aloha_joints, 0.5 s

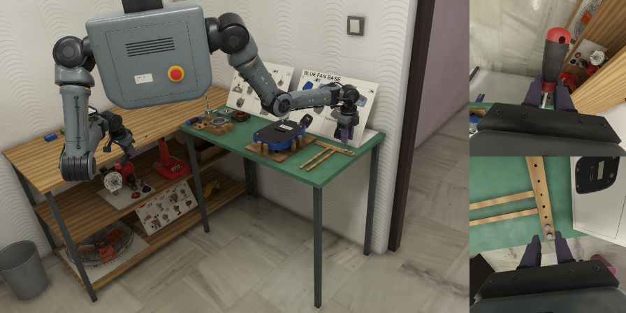R joints 13 22 64 60 30 -84 49, 227 -728 78, 0 1 -100, 58 -81 -1, 30. L joints -31 9 5 126 -43 -67 1, 312 222 143, 37 -11 -92, 67 72 18, 27. Torso joints 603. Base. Camera -1214 -107 933, 86 -7 -51, -14 -98 -11
[-0.544, 0.153, 0.082, 2.206, -0.745, -1.175, 0.017, 0.28, 0.226, 0.377, 1.125, 1.045, 0.517, -1.473, 0.850, 0.31, 0.603, 0.000, 0.000, 0.000]

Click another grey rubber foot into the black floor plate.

[-0.544, 0.153, 0.082, 2.207, -0.745, -1.175, 0.017, 0.00, 0.263, 0.390, 1.168, 0.915, 0.476, -1.352, 0.858, 0.31, 0.603, 0.000, 0.000, 0.000]
